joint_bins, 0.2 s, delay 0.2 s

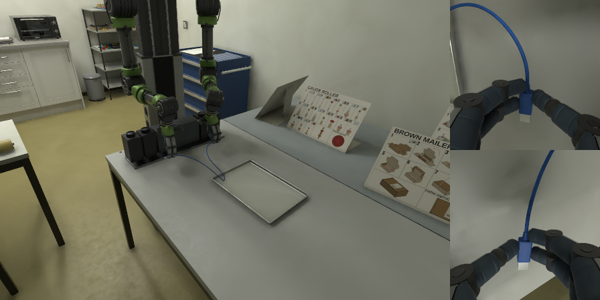R joints -9 -5 100 0 -111 14, 451 -183 813, 41 -8 -91, 91 -4 41, 8, tips 0 -14 145, 12 11 146, -12 11 146. L joints -23 -6 99 10 -109 28, 410 81 800, 36 0 -93, -93 -5 -36, 7, tips 0 15 144, 12 -7 146, -12 -11 146. Torso joints 689. Base. Camera 1477 -537 1479, -72 46 -51, 53 85 3

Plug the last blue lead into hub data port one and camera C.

127 125 143 95 129 71 0 128 131 126 128 126 127 128 126 127 120 123 143 87 128 71 0 128 128 128 128 128 128 128 128 128 128 128 128 128
